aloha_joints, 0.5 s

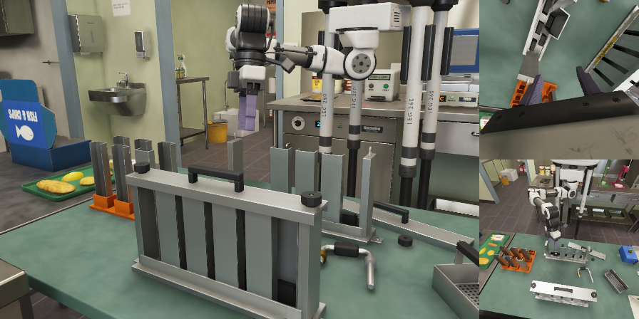R joints 48 98 -81 94 -88 88 -93, 818 0 228, 20 5 -98, 64 75 17, 65. Torso joints 675. Base. Camera 1484 522 387, -75 -61 -27, -63 78 -3
[0.846, 1.702, -1.413, 1.632, -1.538, 1.542, -1.626, 0.59, 0.675, 0.000, 0.000, 0.000]

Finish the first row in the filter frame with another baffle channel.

[0.966, 1.635, -1.387, 1.636, -1.672, 1.397, -0.998, 0.59, 0.675, 0.000, 0.000, 0.000]
